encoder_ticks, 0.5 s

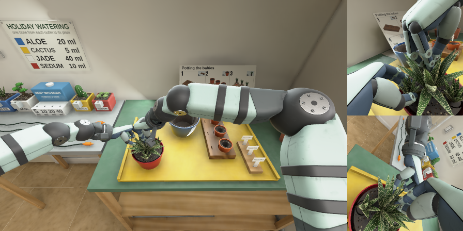R joints 121 12 76 94 48 -9 -56, 491 82 142, 4 -3 -100, 54 84 0, 0, tips 12 38 103, 18 38 104, 5 39 104, -8 36 47. L joints 113 55 59 102 18 -25 -42, 513 117 98, -27 -61 -74, -87 48 -8, 13, tips 13 -27 104, 20 -54 105, 5 -50 104, -8 -35 48. Torso joints 628. Base. Camera 139 -3 551, 76 -4 -64, -6 -100 0
3428,2183,2916,3116,2595,1945,1408,0,12,38,103,18,38,104,5,39,104,-8,36,47,3333,2675,2721,3211,2248,1766,1570,13,13,-27,104,20,-54,105,5,-50,104,-8,-35,48,628,0,0,2048

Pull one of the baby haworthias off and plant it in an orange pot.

3426,2183,2914,3117,2596,1944,1408,0,16,59,92,16,28,99,4,28,98,-8,36,48,3370,2676,2728,3204,2271,1740,1590,0,15,-51,94,19,-45,102,4,-42,100,-8,-36,47,628,0,0,2048
